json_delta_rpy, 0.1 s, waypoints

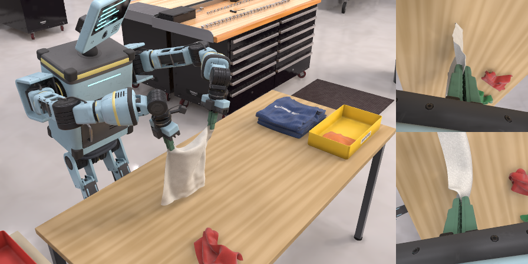R 562 -50 320, -1 23 -97, 100 -8 -3, 3. L 564 179 309, 1 -27 -96, 100 2 0, 2. Base. Camera 1522 -909 1138, -59 62 -51, 73 68 -2

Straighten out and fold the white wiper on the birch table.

{"right": {"position": {"x": 4.0, "y": 0.2, "z": -7.0}, "rotation": {"roll": 1.3, "pitch": -1.2, "yaw": 4.5}, "grip": 0.05}, "left": {"position": {"x": 2.6, "y": 4.8, "z": 6.5}, "rotation": {"roll": 4.0, "pitch": 0.1, "yaw": -0.5}, "grip": 0.00}, "base": {"forward": 0.0, "left": 0.1, "turn_left": 0.0}}
